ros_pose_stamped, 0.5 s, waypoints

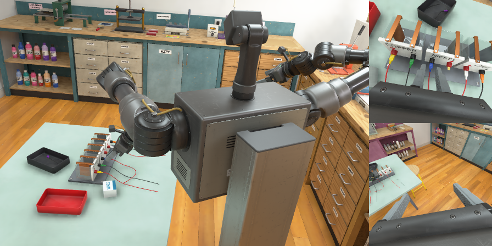R 436 -375 405, 78 31 -55, 48 -86 18, 110. L 558 282 58, 30 56 -77, 88 -47 0, 25. Base. Camera -654 526 880, 79 -39 -47, -41 -91 6
right_pose: {position: {x: 0.4360, y: -0.3753, z: 0.4052}, orientation: {x: -0.840, y: -0.260, z: -0.475, w: 0.040}}
right_gripper: {position: 0.1100}
left_pose: {position: {x: 0.5585, y: 0.2819, z: 0.0579}, orientation: {x: -0.807, y: -0.484, z: -0.290, w: 0.174}}
left_gripper: {position: 0.0247}
base: {forward: 0.0000, left: 0.0000, turn_left: 0.000}

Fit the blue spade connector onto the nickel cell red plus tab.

right_pose: {position: {x: 0.4356, y: -0.3756, z: 0.4052}, orientation: {x: -0.840, y: -0.261, z: -0.475, w: 0.040}}
left_pose: {position: {x: 0.5601, y: 0.2863, z: 0.0469}, orientation: {x: -0.807, y: -0.484, z: -0.291, w: 0.173}}
base: {forward: -0.0001, left: 0.0000, turn_left: 0.000}
